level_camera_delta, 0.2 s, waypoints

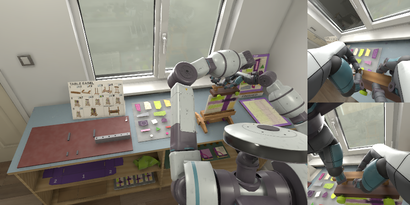R 508 743 1026, -71 70 -1, -8 -8 99, 9, tips 23 38 152, 25 78 154, 9 56 79. L 444 730 1008, -2 100 -7, 83 -2 -56, 2, tips 24 -41 134, 28 -72 135, 9 -54 85. Base. Camera 1112, 1 67 75, 100 -2 0

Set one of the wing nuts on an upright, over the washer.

R500500500501500499491t504528490i503473489m500499500 L500503500500500500498t501496499i500504498m500500499 B500500500
